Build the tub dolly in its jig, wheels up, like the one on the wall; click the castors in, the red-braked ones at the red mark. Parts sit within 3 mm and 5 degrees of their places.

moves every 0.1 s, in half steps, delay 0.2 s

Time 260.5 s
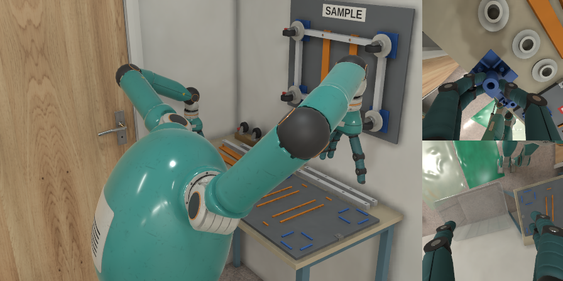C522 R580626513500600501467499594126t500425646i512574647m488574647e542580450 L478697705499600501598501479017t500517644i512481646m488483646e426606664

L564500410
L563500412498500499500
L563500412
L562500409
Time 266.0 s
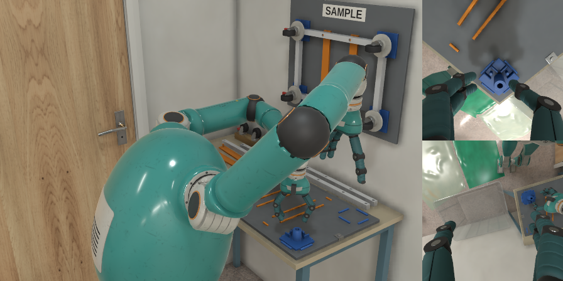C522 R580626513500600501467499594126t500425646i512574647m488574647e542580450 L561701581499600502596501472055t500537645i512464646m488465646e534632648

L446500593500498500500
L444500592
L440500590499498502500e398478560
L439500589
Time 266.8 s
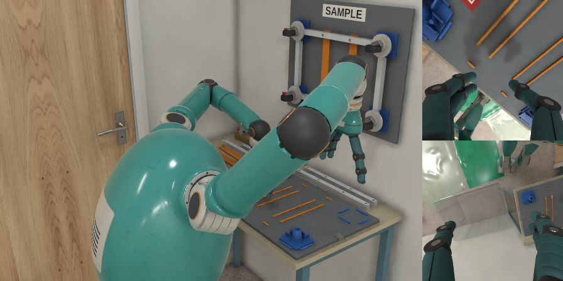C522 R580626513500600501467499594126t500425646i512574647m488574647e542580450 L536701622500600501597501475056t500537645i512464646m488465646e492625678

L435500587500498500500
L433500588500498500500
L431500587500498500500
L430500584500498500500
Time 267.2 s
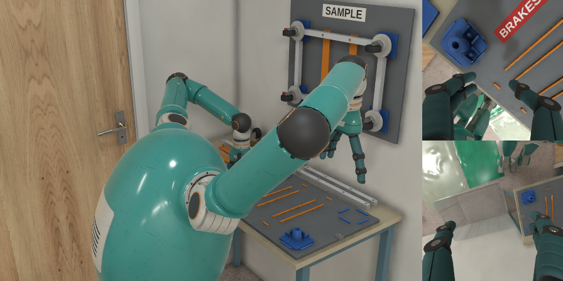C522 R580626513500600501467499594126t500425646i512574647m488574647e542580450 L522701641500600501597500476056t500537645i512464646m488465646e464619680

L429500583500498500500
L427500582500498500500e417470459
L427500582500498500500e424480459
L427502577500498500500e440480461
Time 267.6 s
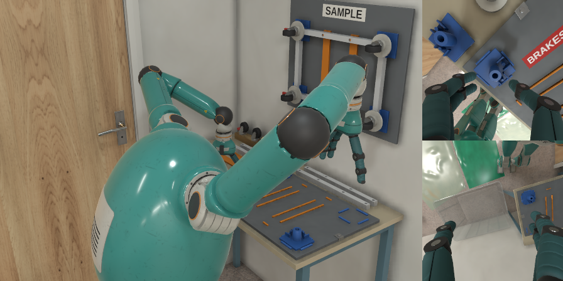C522 R580626513500600501467499594126t500425646i512574647m488574647e542580450 L506701659500600500597500477056t500537645i512464646m488465646e441610673

L437512565e462484470
L454518549
L472528527500500500500
L489526510
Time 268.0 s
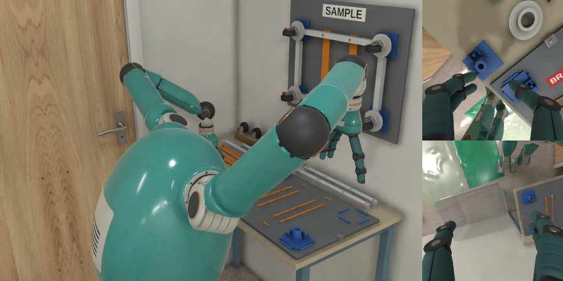C522 R580626513501600501467499594126t500425646i512574647m488574647e542580450 L491702675500600500598500479056t500537645i512464646m488465646e428605665

L499518502
hold
hold
hold
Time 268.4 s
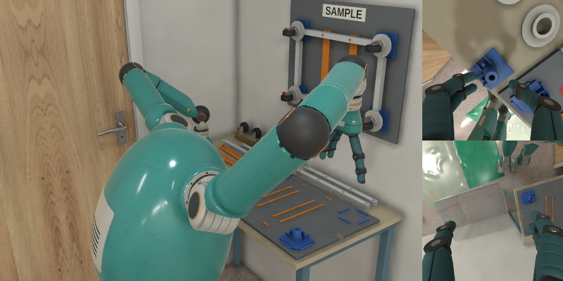C522 R580626513501600501467499594126t500425646i512574647m488574647e542580450 L487707679500600500598500479056t500537645i512464646m488465646e429605665

L500500500
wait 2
L499514502502500501500t500492500i500508500m500508500
L498526503501500503500t500488500i500512500m500512500
L499530502t500489500m500512500
L499526502t500489500i500511500m500512500
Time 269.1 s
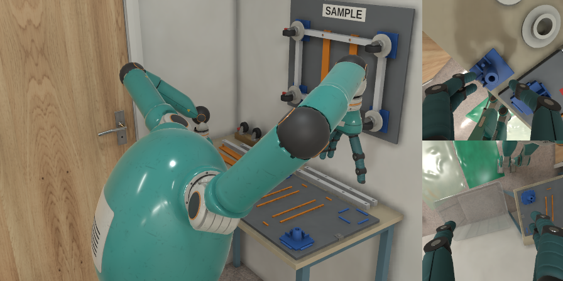C522 R580626513501600501467499594126t500425646i512574647m488574647e542580450 L487708679500600500598500479054t500536645i512465646m488466646e429606666

L500516500t500489500i500511500m500511500
Lt500498500i500501500m500501500
Lt500491497i500506498m500506498
Lt500483493i500513495m500513495
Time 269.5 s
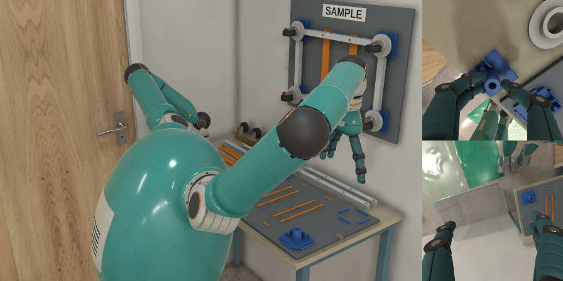C522 R580626513500600501467499594126t500425646i512574647m488574647e542580450 L487714679499600500598501479025t500522645i512479646m488480646e432607668

Lt500477490i500518494m500518493
L500496500t500480491m500517494
L500482500t500486494i500512496m500512496
L503462499t500487495i500511497m500510497
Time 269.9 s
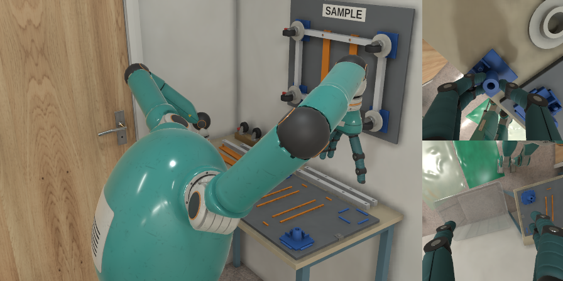C522 R580626513500600501467499594126t500425646i512574647m488574647e542580450 L487714679499600500598501479018t500517644i512482645m488483645e432607668

L509442496
L520432491t500486494i500512496m500511496e477496484
L542440477t500484493i500515495m500514495e499506502
L570456463t500482492i500516494m500515494e528514524
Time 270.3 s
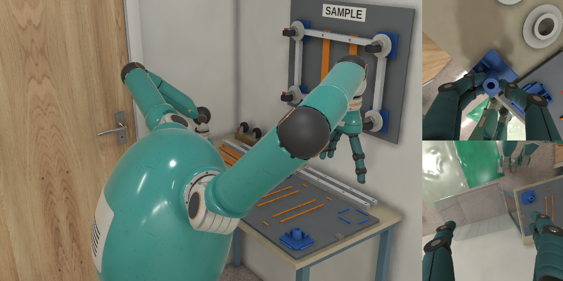C522 R580626513501600501467499594126t500425646i512574647m488574647e542580450 L488706679499600500598501479018t500517644i512481646m488483646e429605665

L586478454t500481491i500517493m500516494
L595494448
L598500447
L598500447
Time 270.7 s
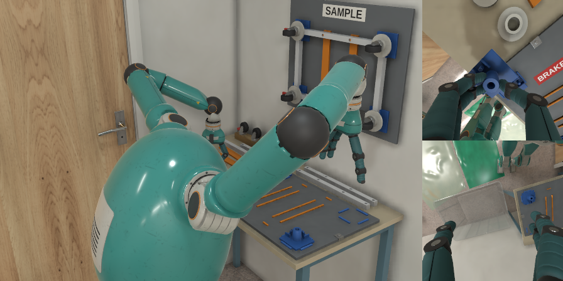C522 R580626513501600501467499594126t500425646i512574647m488574647e542580450 L501697672499600500598501479017t500517644i512482646m488484646e434608669

L598500447
L598500447
L598500447
L598500447e611528506
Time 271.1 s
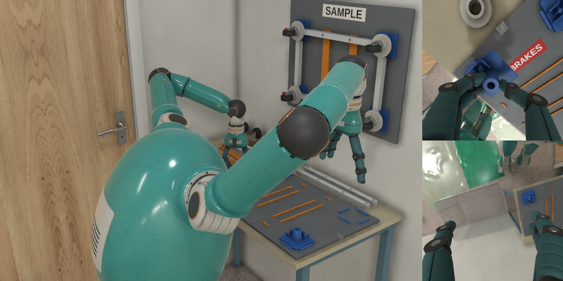C522 R580626513501600501467499594126t500425646i512574647m488574647e542580450 L522697660499600501598501479017t500517644i512482646m488484646e455615678

L598500447e610524497
L598500447e612522486
L598500447499498497500
L598500447
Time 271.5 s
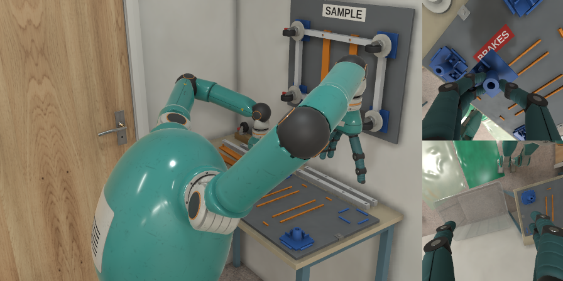C522 R580626513501600501467499594126t500425646i512574647m488574647e542580450 L544697649499600500598501479017t500517644i512482646m488484646e479622680

L598500447
L597500449500500500500
L597500449
L596500446
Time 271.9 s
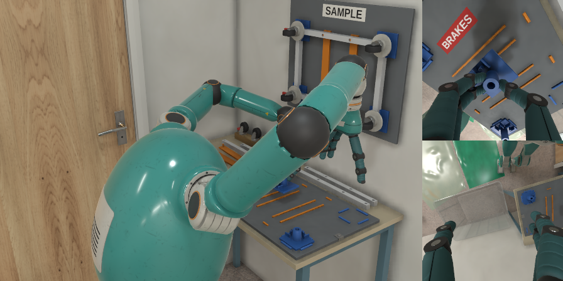C522 R580626513501600501467499594126t500425646i512574647m488574647e542580450 L565697638500600500598500480017t500517644i512482646m488484646e502627674

L596498446
L598498447
L598500447
L597502449
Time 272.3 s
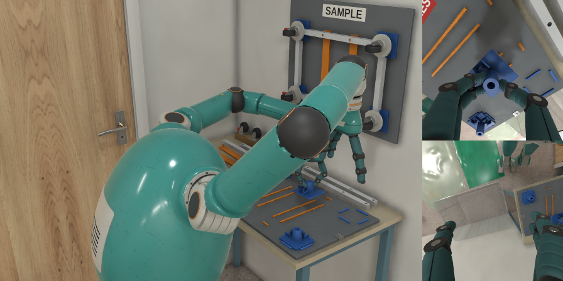C522 R580626513501600501467499594126t500425646i512574647m488574647e542580450 L587697626499600500598501480017t500517644i512482646m488484646e522630661

L593502451
L588504455
L571524464
L551544475
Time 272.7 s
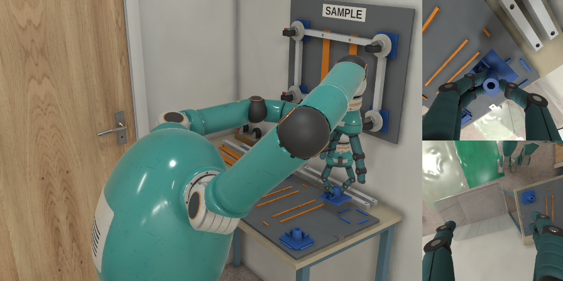C522 R580626513501600501467499594126t500425646i512574647m488574647e542580450 L608697615499600500598501480017t500517644i512482646m488484646e539634640

L529550487
L513538498
L503522502
hold
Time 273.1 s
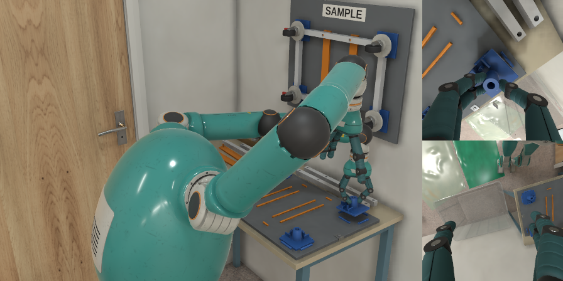C522 R580626513500600501467499594126t500425646i512574647m488574647e542580450 L619704608499600500598501480017t500517644i512482646m488484646e546639620

hold
hold
hold
L500502500500504500500
L501506498502508501500
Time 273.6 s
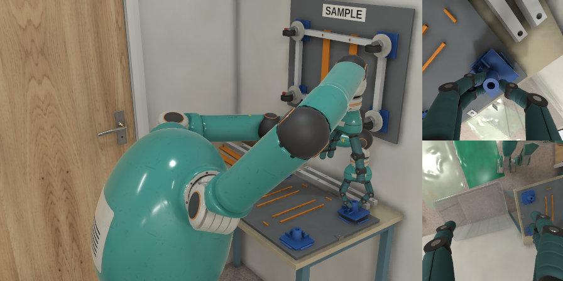C522 R580626513501600501467499594126t500425646i512574647m488574647e542580450 L620707609500600500598500480017t500517644i512482646m488484646e546641620

L502512497502508504500
L502514497502506504500
L501512498
L500512500
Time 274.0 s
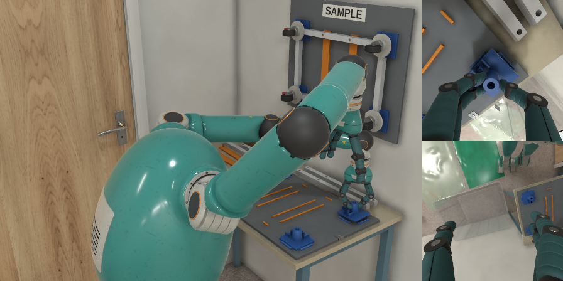C522 R580626513501600501467499594126t500425646i512574647m488574647e542580450 L620709609498600501597502476017t500517644i512482646m488484646e547642616

L500508500
hold
hold
Lt500486494i500513495m500511496
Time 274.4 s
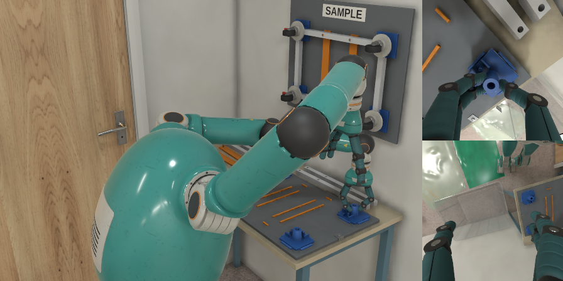C522 R580626513501600501467499594126t500425646i512574647m488574647e542580450 L620711608498600502597503475017t500517644i512482646m488484646e547643613

Lt500495499i500505499m500504499
L500500500t500501500i500499500m500499500
Lt500502500i500498500m500498500
Lt500502500i500497500m500498500
L500496500m500498500
L500482500t500501500i500499500
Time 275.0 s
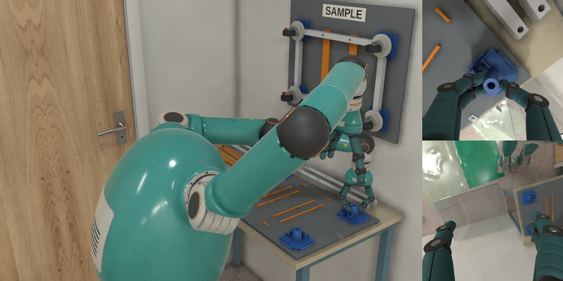C522 R580626513500600501467499594126t500425646i512574647m488574647e542580450 L620711608498600502597503475022t500520645i512480646m488482646e547643614

L499466502
L490460513500498500500t500501500m500498500
L479462527500494500500t500502500m500498500
L460476551500490500500i500499500m500498500
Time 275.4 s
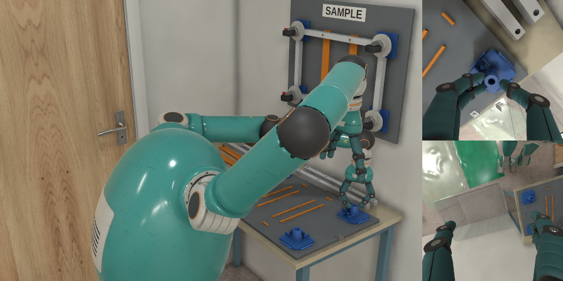C522 R580626513501600501467499594126t500425646i512574647m488574647e542580450 L620706609498600502597503475024t500521645i512479646m488480646e547641615

L441492570497486501500t500502501
L431500580497484501500m500499501
L430500581500484500500
L430500581500482500500m500499500
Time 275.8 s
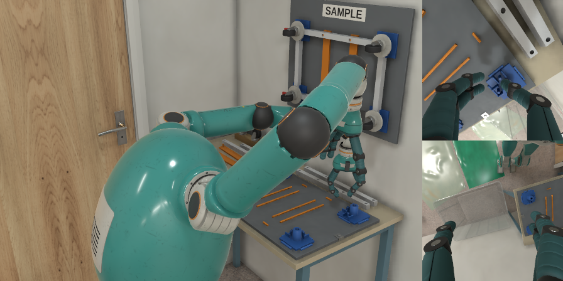C522 R580626513500600501467499594126t500425646i512574647m488574647e542580450 L610702621498600501599502483028t500523645i512478646m488478646e541637636

L430500581499482502500e433484579
L431500582499484502500
L430500584499484502500
L429502583499482502500
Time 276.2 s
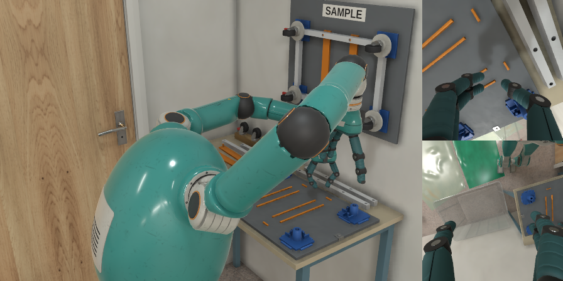C522 R580626513501600501467499594126t500425646i512574647m488574647e542580450 L594702638498600501600502496029t500523646i512478646m488478646e527634657

L431500582500482500500
L431500582500484500500
L430500581499482502500
L431500582499482502500
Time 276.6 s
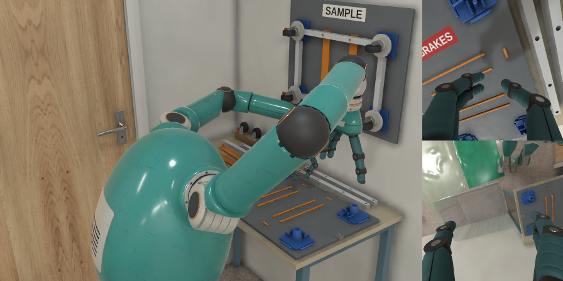C522 R580626513500600501467499594126t500425646i512574647m488574647e542580450 L579702657498600501600502509029t500523646i512478646m488477646e510632670

L430500584500482500500
L430500584500484500500
L430500584500484500500
L431500582500482500500
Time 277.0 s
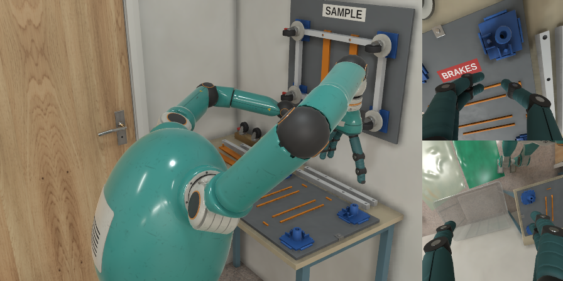C522 R580626513500600501467499594126t500425646i512574647m488574647e542580450 L563702674498600500597502523029t500523646i512478646m488477646e494629678

L431500582500482500500e441478509
L431500582500482500500
L430500584500482500500
L429500583500484500500
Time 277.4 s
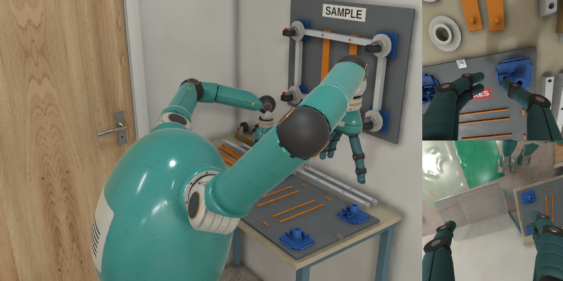C522 R580626513500600501467499594126t500425646i512574647m488574647e542580450 L548702692498600499594502535029t500523646i512478646m488477646e480626681

L430500584500484500500
L431500582502482501500
L430502581502482501500
L429502583500482500500
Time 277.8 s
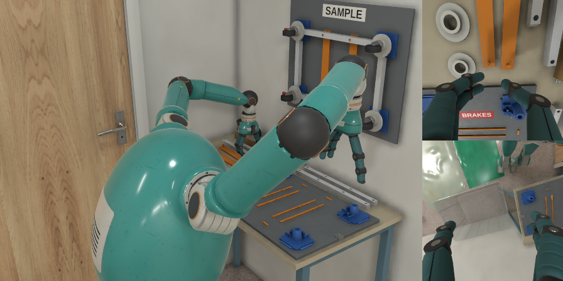C522 R580626513501600501467499594126t500425646i512574647m488574647e542580450 L533702711499600499588502547029t500523646i512478646m488477646e469624681

L430500584500482500500
L431502582500484500500
L435508575502484501500
L450528559502488501500
